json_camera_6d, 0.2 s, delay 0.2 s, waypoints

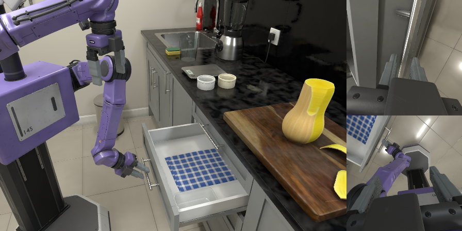R -189 -121 755, -1 85 52, -47 45 -76, 94. L -128 248 1109, 70 46 54, -64 74 21, 28. Camera 1454, 1 -86 -52
{"right": {"position": [-0.189, -0.121, 0.755], "rotation": [0.881, 0.253, -0.400, -0.473, 0.453, -0.756], "gripper": 0.094}, "left": {"position": [-0.128, 0.248, 1.109], "rotation": [0.300, 0.493, -0.816, -0.644, 0.736, 0.208], "gripper": 0.028}}

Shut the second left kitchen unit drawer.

{"right": {"position": [-0.189, -0.121, 0.755], "rotation": [0.881, 0.253, -0.400, -0.473, 0.453, -0.756], "gripper": 0.094}, "left": {"position": [-0.117, 0.254, 1.117], "rotation": [0.300, 0.491, -0.818, -0.642, 0.738, 0.208], "gripper": 0.028}}
